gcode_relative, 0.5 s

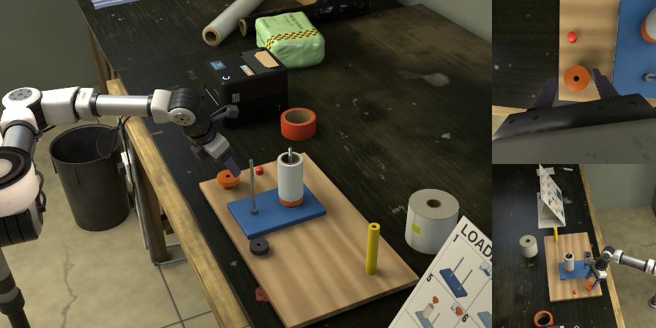R 654 348 83, 36 22 -91, 50 -86 -1, 67. Camera 605 -952 995, 6 82 -57, 99 -11 -6

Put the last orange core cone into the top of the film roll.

G91 G1 X1.0 Y-0.6 Z-13.9
